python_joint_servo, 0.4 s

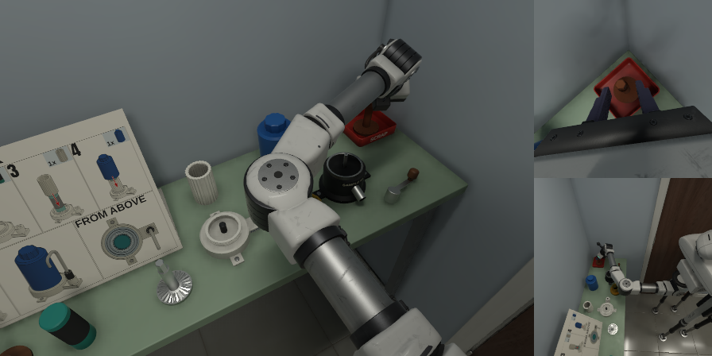R joints -3 98 87 84 108 68 -46, 790 -445 93, 45 -37 -81, -63 -78 0, 44. Torso joints 535. Camera 349 152 601, 58 -35 -73, -58 -81 -7
arm.servo_j([-0.058, 1.702, 1.513, 1.463, 1.881, 1.188, -0.800])
arm.gripper.move(0.044)
torso.move(0.535)

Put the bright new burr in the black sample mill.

arm.servo_j([-0.227, 1.809, 1.407, 1.651, 1.793, 1.313, -0.900])
